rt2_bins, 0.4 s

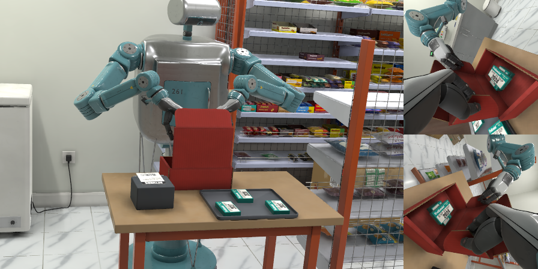R 518 -120 979, 45 -3 -89, 7 100 0, 0, tips 16 30 124, 21 44 123, 5 45 123. L 518 44 980, 45 3 -89, -7 100 0, 0, tips 16 -30 124, 21 -45 124, 4 -43 123. Base. Camera 2354 -548 1462, -93 26 -24, 25 96 7

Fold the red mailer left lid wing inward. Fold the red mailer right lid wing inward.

0 111 123 116 128 79 127 255 128 128 128 128 128 128 128 128 128 111 133 115 128 79 127 255 128 128 128 128 129 128 128 128 128 128 128 128
